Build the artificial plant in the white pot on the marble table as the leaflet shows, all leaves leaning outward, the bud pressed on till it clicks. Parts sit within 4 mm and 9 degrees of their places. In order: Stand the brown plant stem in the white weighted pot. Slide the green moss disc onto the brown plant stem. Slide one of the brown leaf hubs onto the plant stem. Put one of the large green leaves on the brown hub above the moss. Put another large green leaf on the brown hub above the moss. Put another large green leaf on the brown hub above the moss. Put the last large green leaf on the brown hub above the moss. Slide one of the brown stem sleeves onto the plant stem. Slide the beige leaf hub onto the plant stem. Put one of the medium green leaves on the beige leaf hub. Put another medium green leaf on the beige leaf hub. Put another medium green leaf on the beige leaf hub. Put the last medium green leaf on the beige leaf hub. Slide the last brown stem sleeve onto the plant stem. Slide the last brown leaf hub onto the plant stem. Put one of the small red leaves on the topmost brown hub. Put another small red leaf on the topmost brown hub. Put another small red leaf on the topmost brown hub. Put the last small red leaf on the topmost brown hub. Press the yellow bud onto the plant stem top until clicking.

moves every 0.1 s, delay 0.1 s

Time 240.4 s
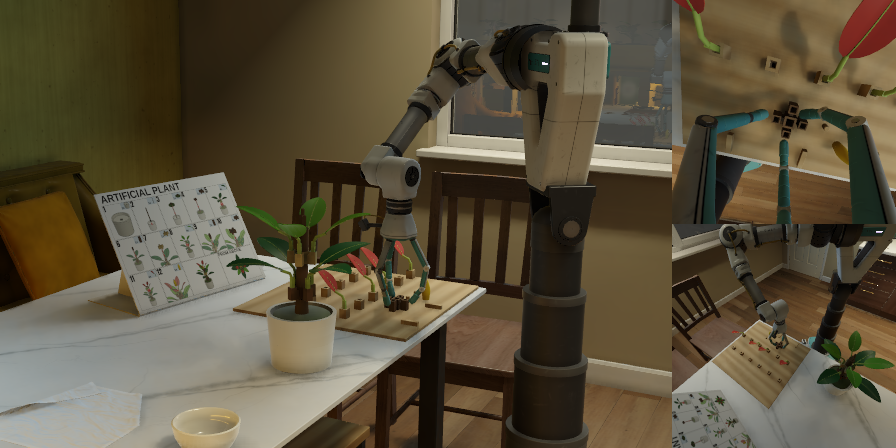C512 R537664792500600499568500573054t500466699i529517699m471517699e576531845

R501500499
Rt500502500i499499500m502499500
Rt500504500i497498500m504498500
R501499499t500504500
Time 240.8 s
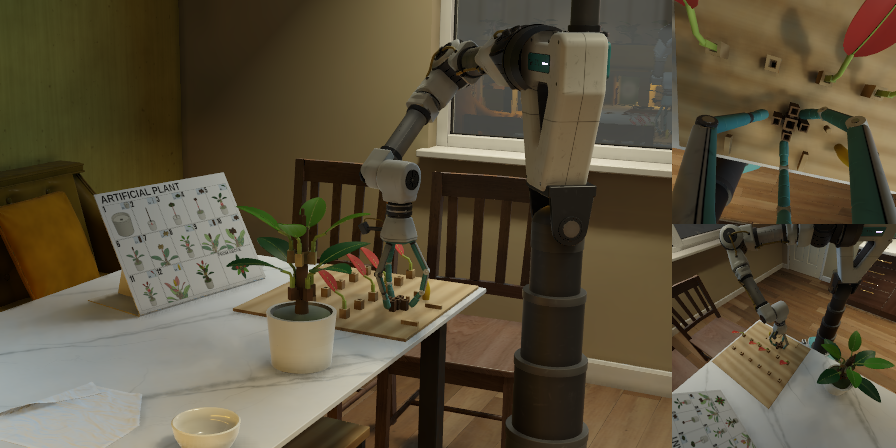C512 R537665792500600499568500573051t500468699i528516699m472516699e575532845

Rt500504500i497498500m504498500
Rt500504500i497498500m504498500
Rt500504500i497498500m504498500
Rt500504500i501501500m501500500
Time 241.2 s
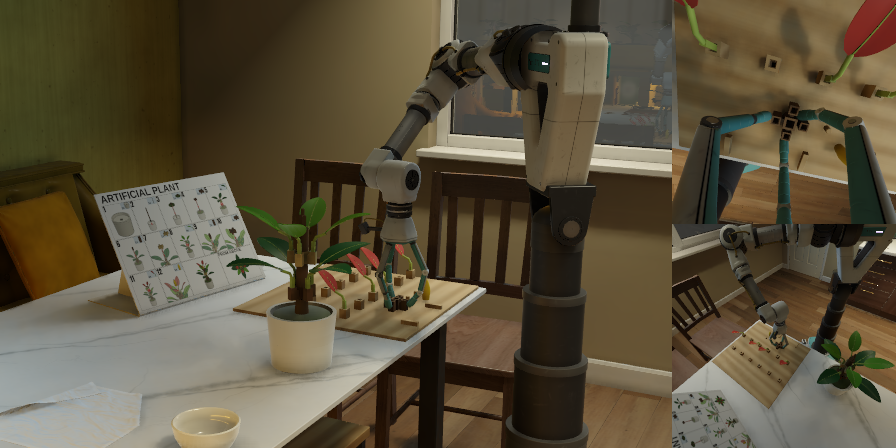C512 R537665792500600499568500573044t500472699i525514699m476514700e575532845

Rt500501500i498499500m503498499
Rt500505499i492496499m508495498
Ri489494497m510494497
Rt500506498
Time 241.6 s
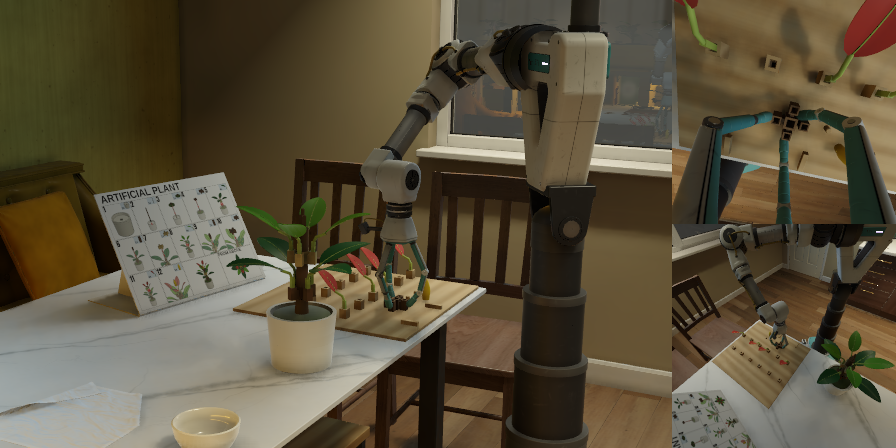C512 R537665792500600499568500573042t500474699i525514699m477513699e575532845

R501496499i491495498
R501492499m510496498
R501487499t500506499
R502483499
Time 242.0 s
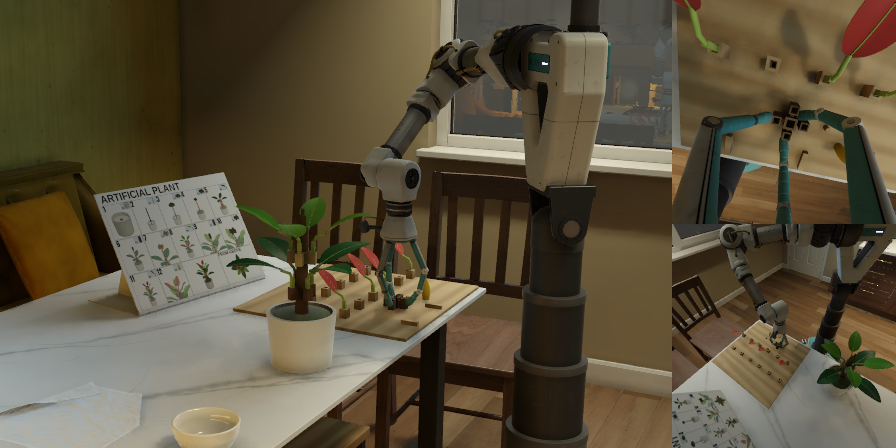C512 R537664792500600499568500573041t500474699i525514699m477513699e576531846

R502481499
R501481499
R501486499
hold
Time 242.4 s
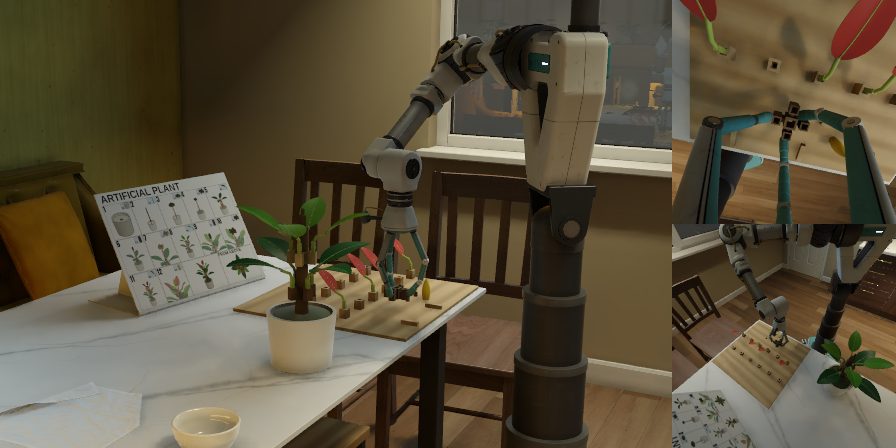C512 R538658792500600499568501573041t500474699i525514699m477513699e578529846

hold
hold
R500491494500499500500
R500482488500497501500
R500471477500494501500
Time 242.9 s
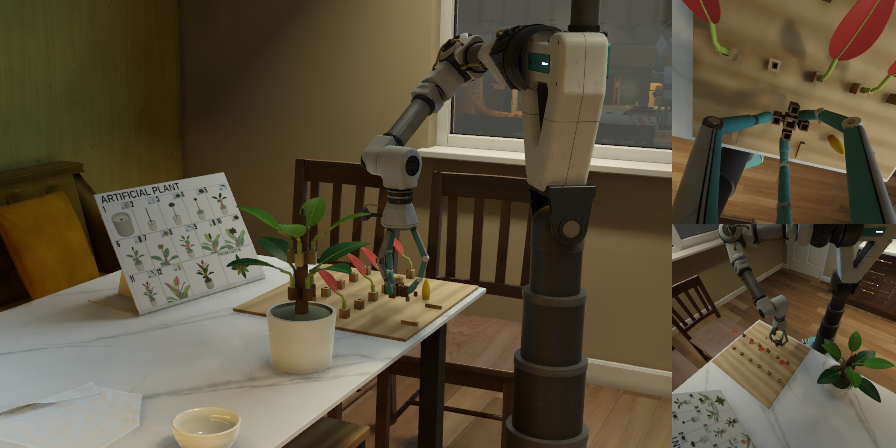C512 R537656791500600499568501573041t500474699i525514699m477513699e580527847

R500464467500491500500i490495498m510497498
R499459457500488500500
R496455451500485500500
R495454447500484500500
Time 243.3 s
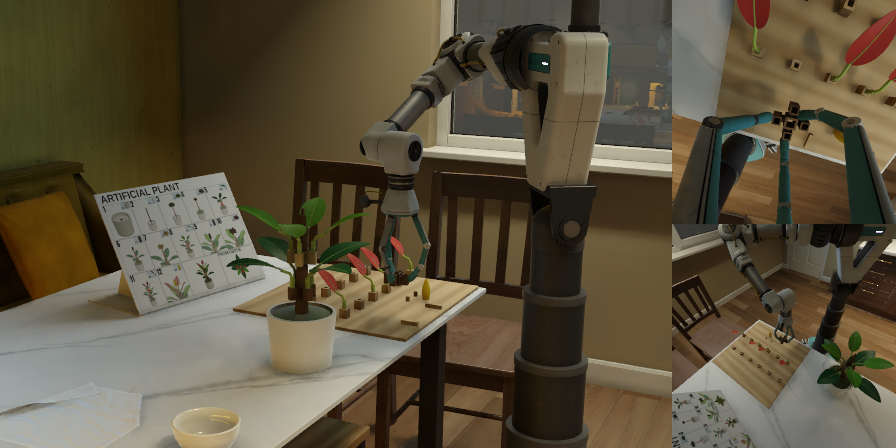C512 R537644780499600499559501580041t500475699i525514700m478514700e577528846

R494454446500484500500
R492454446500484500500
R489454446500484500500
R487454447500484500500e448509478
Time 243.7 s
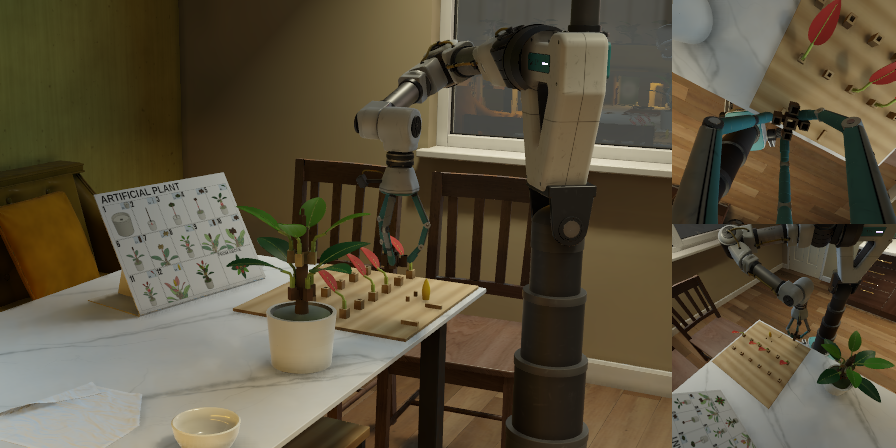C512 R535631764499600499545501589041t500475699i525514700m478514700e567532843

R484455448500484500500e445505474
R481455449500484500500
R478455450500484500500
R474455452500484500500t500504499i489496497m509495497
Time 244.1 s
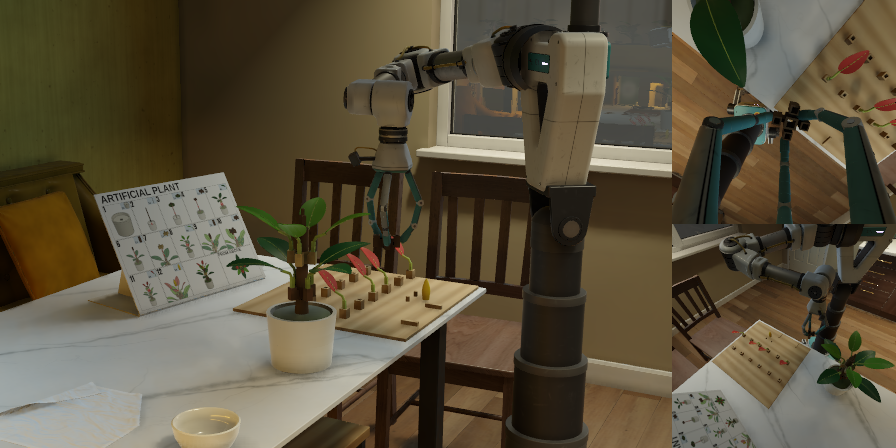C512 R529616747499600499528501596041t500475699i525514700m478514700e547535833

R471455453500484501500
R468456455500484501500
R465457457500484501500
R461459459500484500500
